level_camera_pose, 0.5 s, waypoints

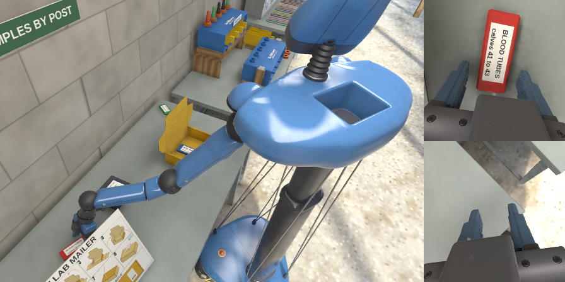R 330 1056 1316, -22 91 36, 85 0 53, 40. L -436 1180 558, -25 93 -27, -73 1 68, 71. Base. Camera 1207, 7 70 71, 100 -9 0
R583764579478591536585500553040 L391795390475593473427501568071 B500500500

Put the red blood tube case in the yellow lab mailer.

L390797389475593473427500568067
